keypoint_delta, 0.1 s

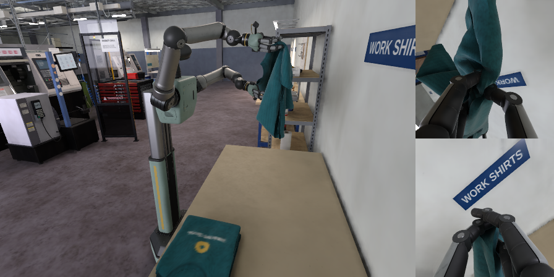R 339 -26 1129, 89 16 -42, -44 53 -72, 0, tips 0 8 140, 23 -14 139, 0 19 152, -23 -12 140. L 366 253 1368, 64 19 -75, 71 -53 47, 0, tips 0 -4 139, 23 8 139, 0 -16 149, -23 7 140. Base. Camera 822, -1 36 93, 100 3 0

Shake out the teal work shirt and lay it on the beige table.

R485510495504502510505506512t500518486i500500500m500464484r500498499 L499482521504504505506508507t500484489i500500500m500528488r500501499
